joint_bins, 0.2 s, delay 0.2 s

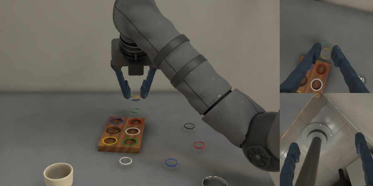R joints 107 16 -89 92 146 -117 88, 492 0 311, 0 0 -100, 46 -89 0, 124. L joints 30 6 24 98 145 134 90, 610 380 75, 46 -19 -87, -37 -93 0, 23. Camera -169 709 457, 83 -36 -42, -40 -91 -1

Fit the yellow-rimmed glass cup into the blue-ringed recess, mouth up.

128 128 128 128 128 128 128 255 128 128 135 124 130 124 123 38
